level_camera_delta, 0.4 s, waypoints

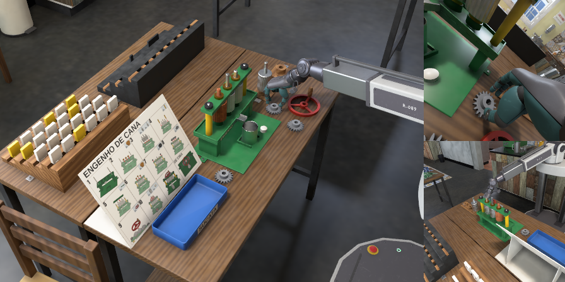R 245 1280 1510, 0 100 0, -86 0 52, 37, tips 15 21 122, 24 73 123, 5 73 123, -8 29 68, -17 31 59. Base. Camera 1324, 0 70 71, 100 0 0

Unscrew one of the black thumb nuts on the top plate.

R456354493500555500502t500498500i500502500m501501500r499503509l499502508
